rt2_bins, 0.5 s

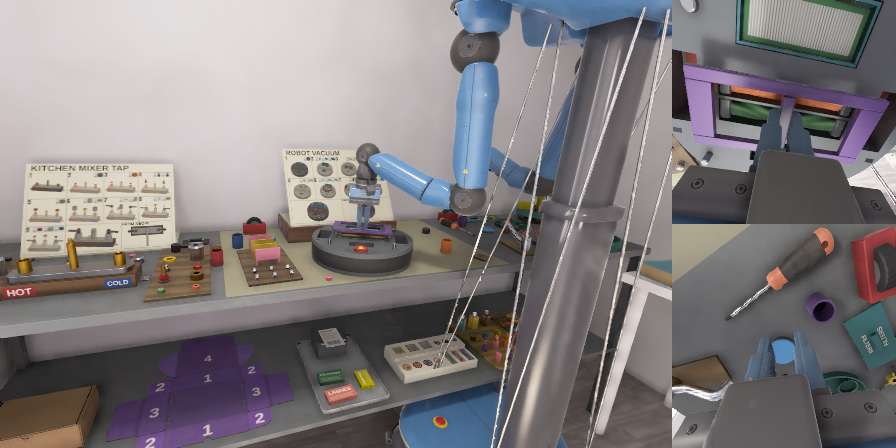R 492 -199 127, 2 0 -100, 95 -32 2, 24. L 300 388 112, 2 1 -100, -41 -91 -1, 11. Base. Camera -702 831 422, 91 -32 -28, -32 -95 4

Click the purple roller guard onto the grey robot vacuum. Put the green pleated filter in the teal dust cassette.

0 191 57 128 126 130 179 190 128 128 123 127 132 128 255 128 128 128
